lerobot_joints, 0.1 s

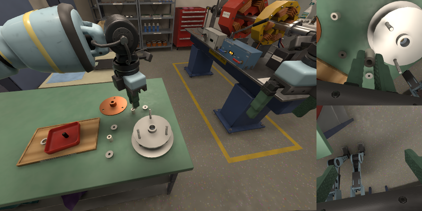R joints 130 64 -74 122 -68 111 -117, 376 -300 231, -1 0 -100, 0 -100 0, 110. L joints 132 23 -94 94 -75 91 18, 495 72 165, 0 0 -100, -80 -60 0, 16. Torso joints 418. Base. Camera 189 -3 449, 71 -2 -70, -3 -100 0
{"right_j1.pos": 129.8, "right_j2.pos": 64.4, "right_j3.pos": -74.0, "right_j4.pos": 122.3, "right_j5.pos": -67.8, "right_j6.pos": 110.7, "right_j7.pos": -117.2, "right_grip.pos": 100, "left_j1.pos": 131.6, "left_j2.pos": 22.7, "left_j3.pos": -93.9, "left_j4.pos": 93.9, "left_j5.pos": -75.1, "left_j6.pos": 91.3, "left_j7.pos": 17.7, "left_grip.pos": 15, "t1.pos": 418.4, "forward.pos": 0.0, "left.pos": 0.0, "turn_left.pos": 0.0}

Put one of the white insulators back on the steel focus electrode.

{"right_j1.pos": 129.6, "right_j2.pos": 64.5, "right_j3.pos": -74.0, "right_j4.pos": 122.3, "right_j5.pos": -68.0, "right_j6.pos": 110.6, "right_j7.pos": -117.2, "right_grip.pos": 100, "left_j1.pos": 132.1, "left_j2.pos": 17.6, "left_j3.pos": -92.8, "left_j4.pos": 95.5, "left_j5.pos": -73.9, "left_j6.pos": 90.5, "left_j7.pos": 24.5, "left_grip.pos": 0, "t1.pos": 419.1, "forward.pos": -0.1, "left.pos": 0.0, "turn_left.pos": 0.0}
